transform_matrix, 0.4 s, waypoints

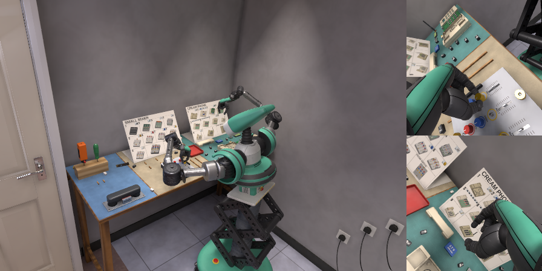R 472 -331 291, 2 1 -100, 98 18 2, 13, tips 15 28 124, 15 67 126, 7 44 74, -10 40 66, -21 39 59. L 433 128 80, 2 -1 -100, 25 97 0, 4, tips 15 -34 124, 15 -60 126, 7 -45 63, -10 -43 56, -22 -42 51. Base. Camera -560 1319 1065, 52 -72 -45, -78 -62 8
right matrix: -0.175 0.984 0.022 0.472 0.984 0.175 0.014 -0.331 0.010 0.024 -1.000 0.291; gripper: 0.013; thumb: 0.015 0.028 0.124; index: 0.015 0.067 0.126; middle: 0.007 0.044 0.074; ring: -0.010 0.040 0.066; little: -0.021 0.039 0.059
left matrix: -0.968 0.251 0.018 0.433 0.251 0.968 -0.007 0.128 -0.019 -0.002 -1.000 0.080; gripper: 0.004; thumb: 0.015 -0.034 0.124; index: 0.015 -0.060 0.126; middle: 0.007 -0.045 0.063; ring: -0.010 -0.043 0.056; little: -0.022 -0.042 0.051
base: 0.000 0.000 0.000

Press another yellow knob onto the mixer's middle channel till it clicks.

right matrix: -0.175 0.984 0.021 0.472 0.984 0.175 0.013 -0.331 0.009 0.023 -1.000 0.291; middle: 0.006 0.043 0.074
left matrix: -0.908 0.419 0.000 0.442 0.419 0.908 -0.003 0.158 -0.001 -0.003 -1.000 0.081; gripper: 0.000; thumb: 0.016 -0.041 0.122; index: 0.017 -0.053 0.123; little: -0.021 -0.041 0.051
